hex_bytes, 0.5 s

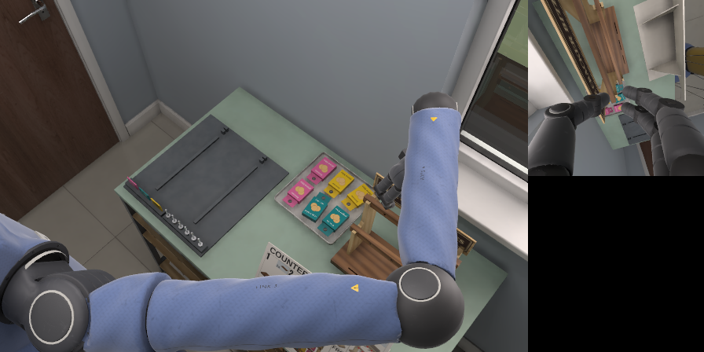R 284 1183 676, -14 99 7, -89 -9 -45, 19, tips 0 -22 176, 15 20 178, -15 20 178. Base. Camera 1620, -4 85 53, 100 4 0

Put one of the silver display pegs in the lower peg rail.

5AFCC978D7A957ED41E03800800800800800800800800800800800800
